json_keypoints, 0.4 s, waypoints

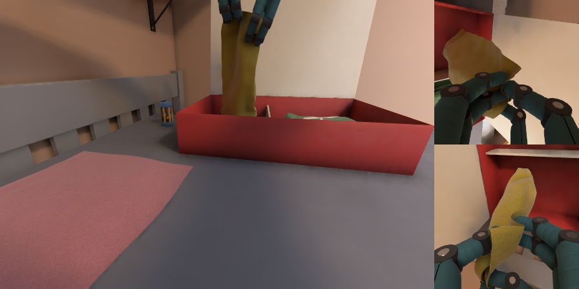R 673 -2 1029, 37 31 -88, -93 5 -37, 11, tips 0 -11 140, 12 17 143, -12 17 143. L 679 45 1073, 69 -13 -71, 72 4 69, 0, tips 0 5 143, 12 -8 145, -12 -5 145. Base. Head 8 22. Camera 190 13 965, 92 13 -37, 14 -99 0
{"right": {"points": [628.8, -38.5, 1134.1, 687.7, -2.4, 1034.7, 658.8, -0.8, 1023.1], "thumb": [0.0, -11.5, 140.1], "index": [11.5, 16.8, 143.3], "middle": [-11.5, 16.8, 143.3]}, "left": {"points": [595.6, 60.8, 1158.1, 686.0, 45.3, 1080.0, 671.6, 44.5, 1066.1], "thumb": [0.0, 4.6, 143.0], "index": [11.5, -7.6, 145.0], "middle": [-11.5, -5.4, 145.0]}, "base": [0.0, 0.0, 0.000], "head": [0.138, 0.384]}

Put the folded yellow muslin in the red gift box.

{"right": {"points": [624.7, -39.5, 1140.8, 693.1, -8.1, 1043.9, 645.5, -5.3, 1024.8], "thumb": [0.0, -24.5, 145.1], "index": [11.5, 23.3, 146.0], "middle": [-11.5, 23.3, 146.0]}, "left": {"points": [595.6, 60.9, 1158.1, 686.0, 45.5, 1080.1, 671.7, 44.6, 1066.2], "thumb": [0.0, -11.0, 133.9], "index": [11.5, 6.5, 138.0], "middle": [-11.5, 7.3, 137.7]}, "base": [0.0, 0.1, 0.000], "head": [0.144, 0.381]}
